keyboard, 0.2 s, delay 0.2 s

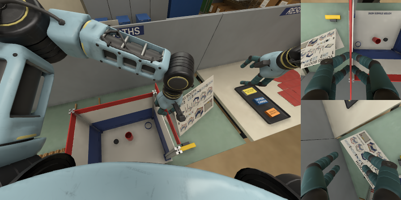R 424 299 335, 11 85 52, -6 52 -85, 56, tips 19 -37 131, 19 36 131, -19 36 131, -19 -36 131. L 65 379 207, -1 99 10, -96 2 -28, 0, tips 19 6 130, 19 -7 131, -19 -6 131, -19 7 130. Base. Camera 778, 0 83 56, 100 0 0

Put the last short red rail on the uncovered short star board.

L> d1 f1 s3
